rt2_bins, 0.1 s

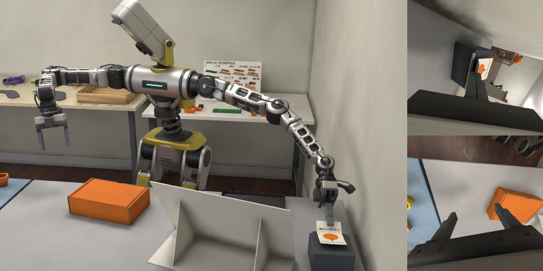R 412 -289 202, 16 21 -96, -54 84 9, 85. L 394 777 101, 78 25 -57, 55 17 82, 0. Base. Camera 1627 872 853, -86 -37 -36, -39 92 0

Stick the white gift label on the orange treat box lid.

0 128 128 128 128 128 128 57 132 126 142 129 126 128 255 128 128 128
